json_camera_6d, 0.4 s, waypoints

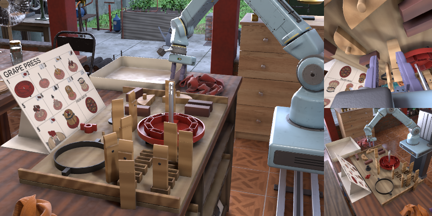R 47 -128 1589, -17 98 13, 82 21 -53, 30. Base. Camera 621, 0 -93 -37
{"arm": {"position": [0.047, -0.128, 1.589], "rotation": [0.542, -0.016, 0.840, 0.823, 0.208, -0.528], "gripper": 0.030}, "base": [0.000, 0.000, 0.000]}

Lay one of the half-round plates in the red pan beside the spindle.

{"arm": {"position": [0.050, -0.092, 1.651], "rotation": [0.398, -0.002, 0.918, 0.905, 0.164, -0.392], "gripper": 0.030}, "base": [0.000, 0.000, 0.000]}
